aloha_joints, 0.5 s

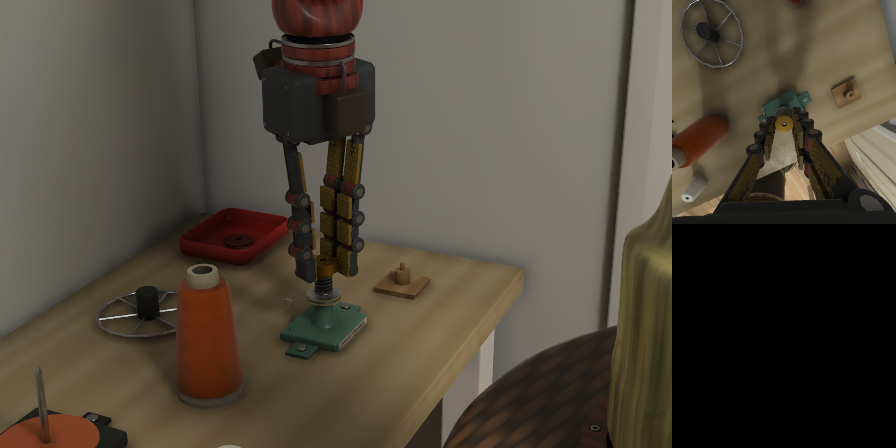R joints 28 22 37 88 0 33 165, 531 -266 80, 0 0 -100, -23 -97 0, 24. Torso joints 261. Base. Camera -81 457 496, 59 -71 -38, -77 -63 -1
[0.489, 0.381, 0.640, 1.528, 0.001, 0.584, 2.886, 0.18, 0.261, 0.000, 0.000, 0.000]

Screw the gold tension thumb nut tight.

[0.491, 0.380, 0.640, 1.528, 0.005, 0.586, 2.922, 0.32, 0.261, 0.000, 0.000, 0.000]
